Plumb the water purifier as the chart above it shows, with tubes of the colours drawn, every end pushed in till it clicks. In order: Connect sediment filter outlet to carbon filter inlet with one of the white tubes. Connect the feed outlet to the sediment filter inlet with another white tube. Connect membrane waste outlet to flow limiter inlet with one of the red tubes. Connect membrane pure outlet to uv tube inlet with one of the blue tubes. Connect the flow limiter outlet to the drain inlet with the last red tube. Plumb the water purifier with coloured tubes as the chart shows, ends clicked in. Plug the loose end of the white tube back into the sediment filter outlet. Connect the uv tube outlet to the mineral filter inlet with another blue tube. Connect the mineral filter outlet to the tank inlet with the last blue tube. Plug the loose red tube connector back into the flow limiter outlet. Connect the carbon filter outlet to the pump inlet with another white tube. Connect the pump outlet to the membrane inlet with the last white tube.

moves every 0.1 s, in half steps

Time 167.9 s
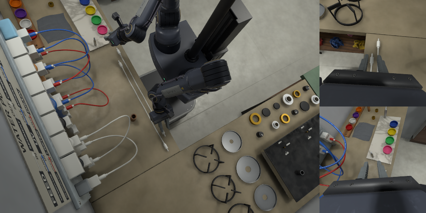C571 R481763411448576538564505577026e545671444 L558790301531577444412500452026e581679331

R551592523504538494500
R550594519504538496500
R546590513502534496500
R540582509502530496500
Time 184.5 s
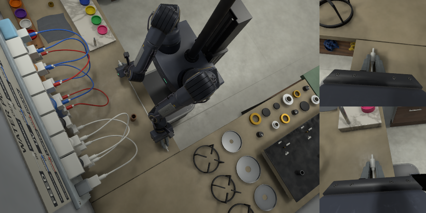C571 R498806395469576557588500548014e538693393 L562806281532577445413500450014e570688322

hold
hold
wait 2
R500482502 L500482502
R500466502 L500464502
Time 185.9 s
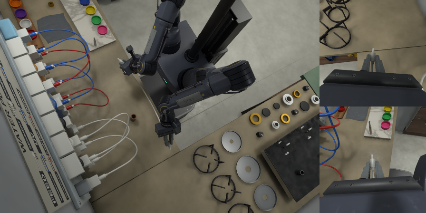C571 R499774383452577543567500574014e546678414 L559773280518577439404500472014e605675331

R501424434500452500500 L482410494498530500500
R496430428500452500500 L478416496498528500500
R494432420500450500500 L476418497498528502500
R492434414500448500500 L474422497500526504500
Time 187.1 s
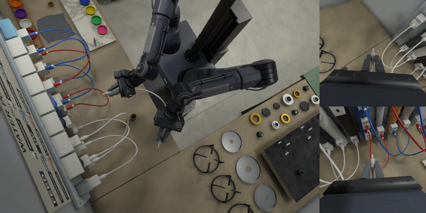C571 R485753331438577482470498595014e538680413 L539735279478576439403490522014e627676335

R443540443502470502500 L454476517502514508500
R443548457504478502500 L456480517502514508500
R447562469504486502500 L458486517502512510500
R451572473504490504500 L462490515502512510500
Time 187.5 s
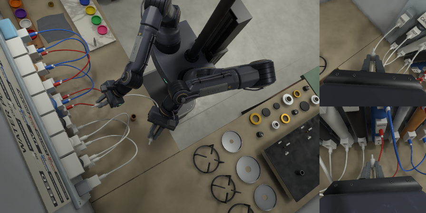C571 R475761321441577475455495589014e529687405 L531731281470576442406485530014e624676334

R460576479506492504500 L466492513502512508500
R464572485508494506500 L470494513502512508500
R468558497512498508500 L470496513502510508500
R470546509518500510500 L470494513502510508500
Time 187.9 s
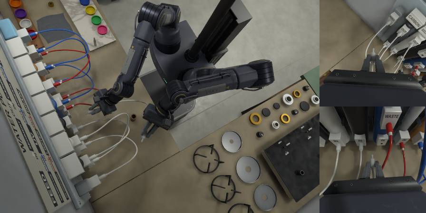C571 R466777317439576477451487586014e526696395 L523730283460574447410478537014e623676334

R472532521520500512500 L470494513504510506500
R475524527522500514500 L474496513504508506500
R481516526520500512500 L474498513504508506500
R485510526518500512500 L476496513502508506500
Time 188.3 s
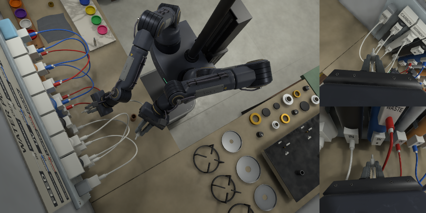C571 R460783321433573488453471583014e526700390 L518730285453574452413473542014e620675334

R489506524516500510500 L478496512502508506500
R490504522514500510500 L482496512502506506500
R494500514510500506500 L488498508502504504500
R498500508
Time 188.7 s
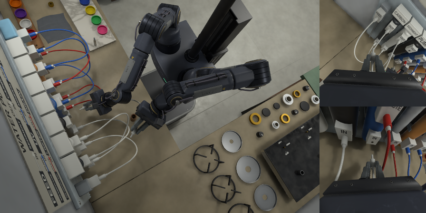C571 R458784324429570495455460580014e527702388 L514729287449573455416469545014e619675334

L500498504
hold
hold
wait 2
R494500500
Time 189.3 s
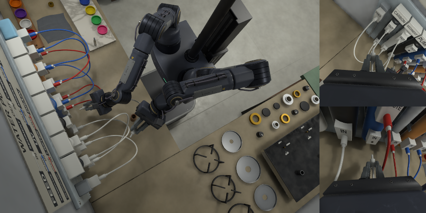C571 R458784325429570495455459579014e527702388 L514729287449573455416469546014e619675334

R484500496
R470498491
R460496483
R458496481500498500500
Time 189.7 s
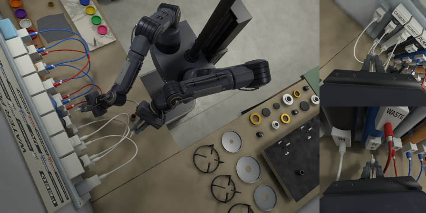C571 R452785322429570496455459579014e524705387 L514729287449573455416469546014e619675334

R460498483
R468498487
R474498489
R474496489498498502500
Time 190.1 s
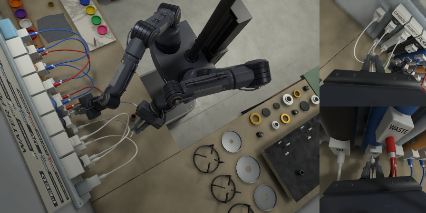C571 R446784319429571496454459579014e520710385 L514729287449573455416469546014e619675334

R470498487498498504500
R468498485496498504500
R466498483494496506500
R462498483
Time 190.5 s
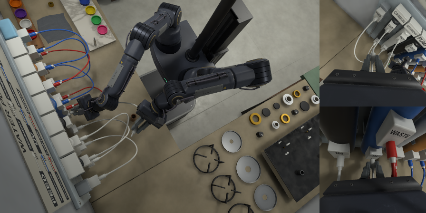C571 R444784318429570496455459579014e518714384 L514729288448573455417469546014e619675334

R462496481494494508500
R468498485
hold
hold
R478498490496496504500
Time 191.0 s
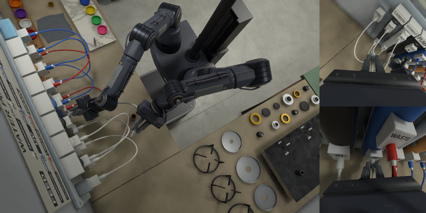C571 R444784317429570496455459579014e518715384 L514729288448573455417469546014e619675334

R486498496
R496498502498498502500
R504500506500498500500e496490508
R504500506
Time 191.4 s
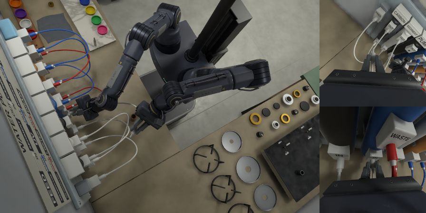C571 R444784317429570496455459579014e518713385 L513729287449573455416469546014e618675334

hold
hold
R504500506500500500512
hold
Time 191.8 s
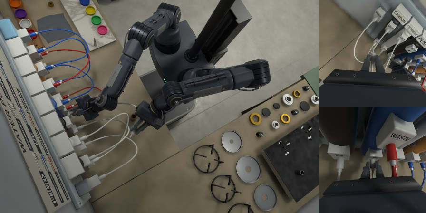C571 R444784317429570496455459579014e518712385 L513729287449573455416469546014e619675334

hold
hold
hold
hold
hold
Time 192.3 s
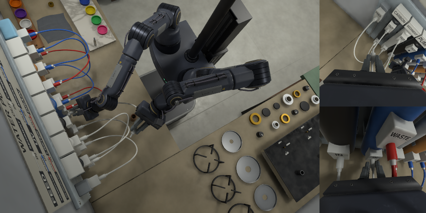C571 R444784318429570496455459579025e518712385 L514729287449573455416469546014e619675334

hold
hold
hold
R508488500498500500500
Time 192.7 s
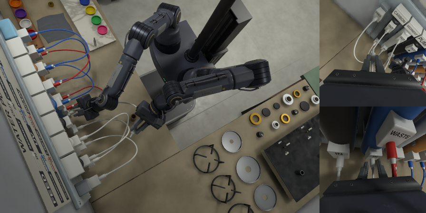C571 R444784318429570496455459579026e518712385 L514729287449573455416469546014e619675334

R516476498496500500500
R528468495494500498500
R536466493490502494500
R550468489480500488500
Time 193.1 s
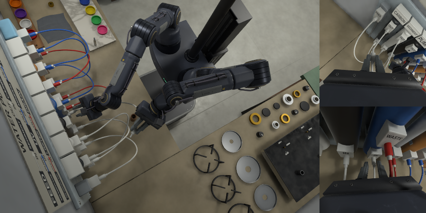C571 R449779316430571493454463581026e520708387 L514729287449573455416469546014e619675334

R560466489470500485500
R564460495468500483500
R562452501470500483500
R554438511478500486500
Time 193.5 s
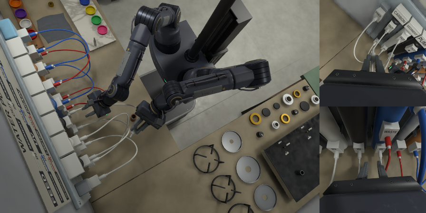C571 R461772315438576478451485586026e523697395 L514729287449573455416469546014e619675334

R552422517482500488500
R553410527486500490500
R553402537488500492500 L498498504
R553400547490500494500 L494498508500502500500
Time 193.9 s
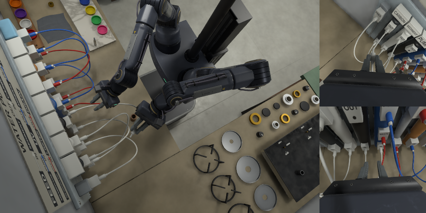C571 R472755319444577469451499587026e527685409 L513729287449573455416469546014e619675334

R551402555492500496500 L490498510498504500500
R546420571492502494500 L486498514498504498500
R542434587492502494500 L480498516498506498500
R534448609492502494500 L473500525498510496500
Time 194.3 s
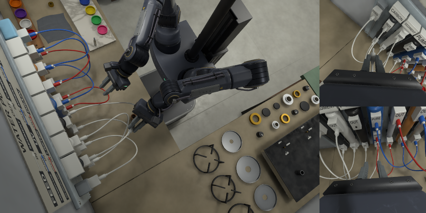C571 R481738333446577465451506587026e533676428 L510729289448573456418471548014e616675333

R529452625492504496500 L465502533498514496500
R521464630492504496500 L455504543496520496500
R515474626496504496500 L447508549496524496500
R509484620500506498500 L441512551496526494500
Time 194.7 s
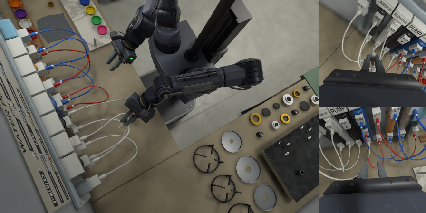C571 R486730358447576462453512588026e538672455 L502731297445574461424474559014e610674333

R505490616502508500500 L437512549496526494500
R503494614502508500500 L437514543496528496500
R501492614502508500500 L435518537496528496500
R498494608504510502500 L435522529494526496500
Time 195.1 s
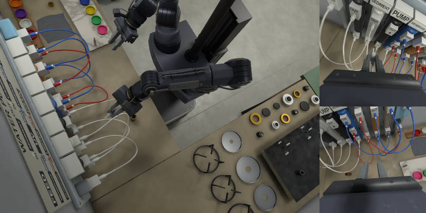C571 R487728381445576465458512590026e544676476 L488734305441575470436479574014e599675332

R496496600504510502500 L435526525494524498500
R496496584504508500500 L440524517496520500500
R498496568504506500500 L448520511498518500500
R499498540 L456512505500512500500
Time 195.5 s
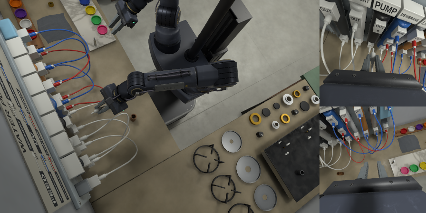C571 R486727399443576469463510592026e549681489 L475739309438575477447483583014e587677331

R500498520 L462510499500510500500
L468508495
L476506493500504500500
L486502496
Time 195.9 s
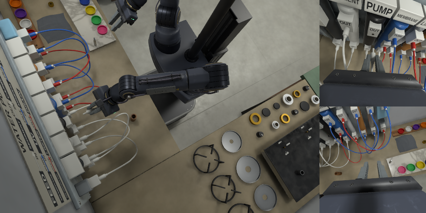C571 R485727401443577470463509593026e550682490 L468741309438576480451483586014e581680329

hold
hold
hold
hold
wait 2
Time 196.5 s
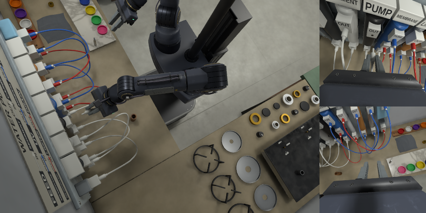C571 R485727401443577470463509593026e550682490 L467741308438576480451483586014e580680329

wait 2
R504500498
L504500498
hold
L502498500
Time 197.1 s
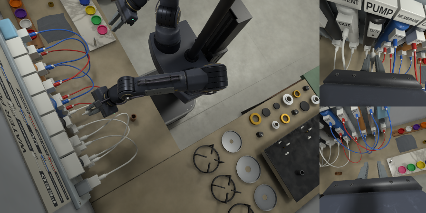C571 R486727401443577470463509593026e550682490 L467742308438576480451483586014e580680329

hold
L500498500
L496498494
L490500488
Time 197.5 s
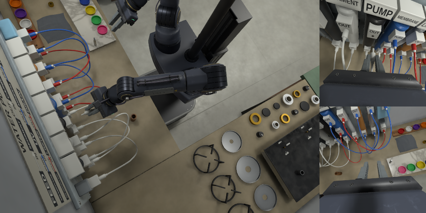C571 R486727401443577470463509593026e550682490 L467741308438576480451483586014e580680328

L478500480500502500500
L469498475
L467498471
L467498475
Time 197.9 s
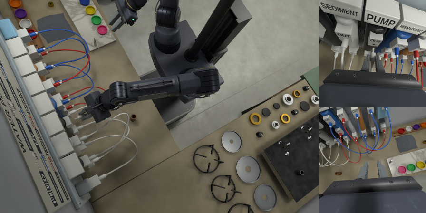C571 R486727401443577470463509593026e550682490 L461742303438576481452483586014e574684326

L472498481
L476498485
L478498486498500502500
L478498482498498504500
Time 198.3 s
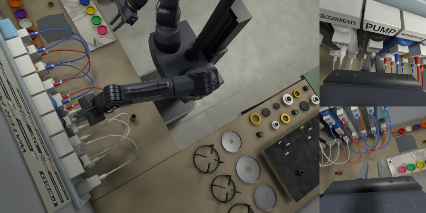C571 R486727401443576470463509593026e550682490 L455742300438576481453483586014e569687325

L474498483498498506500
L472498481496498506500
L472498481496498508500
L474496481
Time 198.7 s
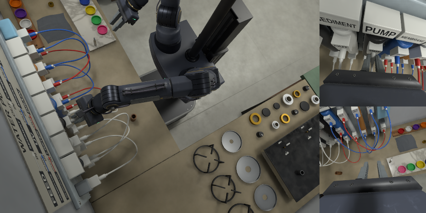C571 R487727401443576470463509593026e550682490 L454742299438576481452483586014e566689324

hold
L474498481
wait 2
L482498484496498506500
L490498490
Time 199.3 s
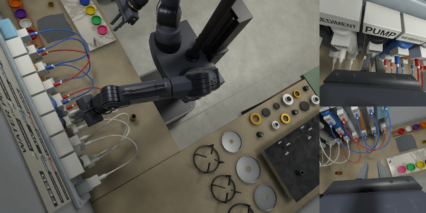C571 R486727401443576470463509593026e550682490 L454742299438576481452483586014e566689324

L500498496498500504500
L506500500500500502500
L508500502500500500500
hold
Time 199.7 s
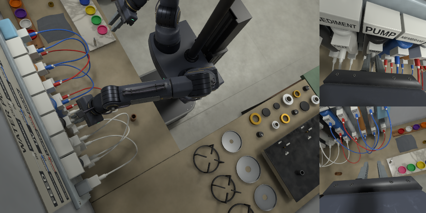C571 R485727401443577470463509593026e550682490 L454742299438576481452482586014e567687324

hold
L506500502500500500512
hold
hold
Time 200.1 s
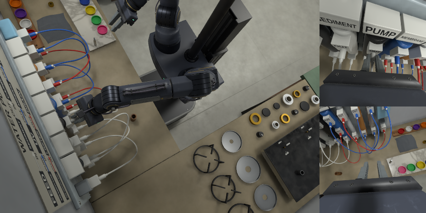C571 R485727401443577470463509593026e550682490 L454742299437575481452482586014e568687324

hold
hold
hold
L504496500
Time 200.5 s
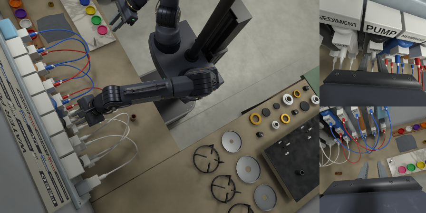C571 R486727401443577470463509593026e550682490 L455742299438576481452482586026e568687324

L510486502
L522472504
L544456507
L568446508
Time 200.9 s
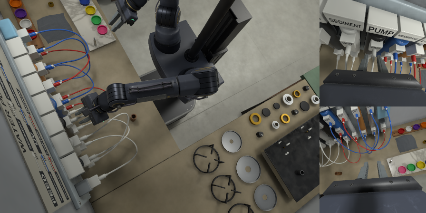C571 R486727401443577470463509593026e550682490 L461736300437576481452483586026e573685325

L588448512
L602456514
L608470518
L614478517
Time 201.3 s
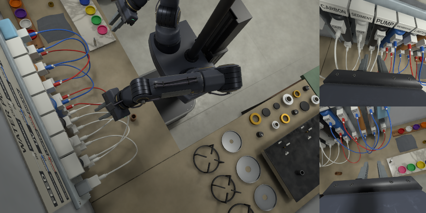C571 R486727401443577470463509593026e550682490 L481728303437575481452482586026e592677328

L615486521
L615490523
L613494525500500498500
L613494527
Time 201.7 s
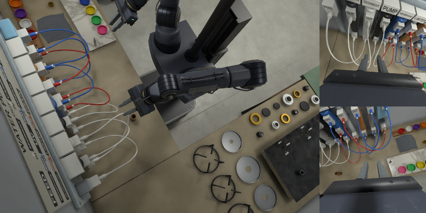C571 R486727401443577470463509593026e550682490 L504726307437575481452483586026e615675332

L611494534498498498500
L609494540496496496500
L597494540494492494500
L585494538492490494500
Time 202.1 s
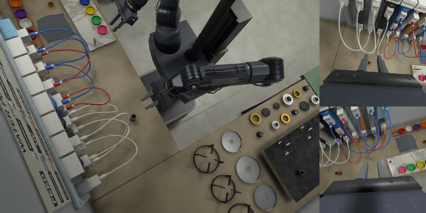C571 R486727401443577470463509593026e550682490 L525725315440576476449487585026e636678339

L563496529492492494500
L538498517494494496500
L518498508496496498500
hold
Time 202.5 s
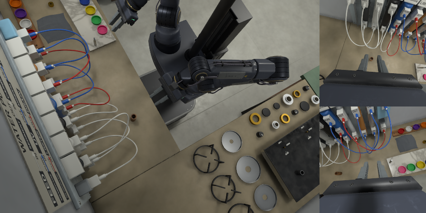C571 R486727401443577470463509593026e550682490 L532724318442576470445491583026e644681342

hold
hold
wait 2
L498500502
hold
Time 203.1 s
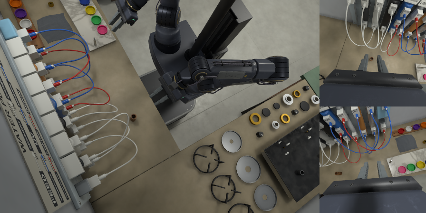C571 R486727401443576470463509593026e550682490 L532724318442576470445491583026e644681342

hold
hold
hold
hold
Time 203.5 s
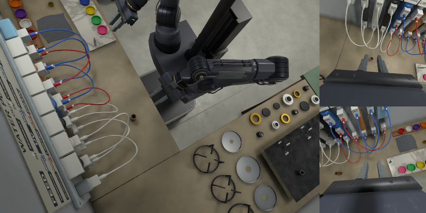C571 R486727401443576470463509593026e550682490 L532724318442576470445491583026e644681342

hold
hold
hold
hold
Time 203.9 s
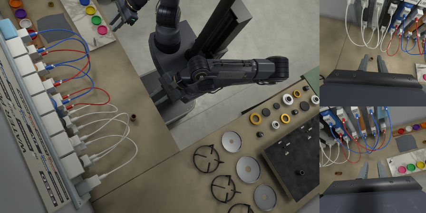C571 R486727401443576470463509593026e550682490 L532724318442576470445491583026e644681342

done
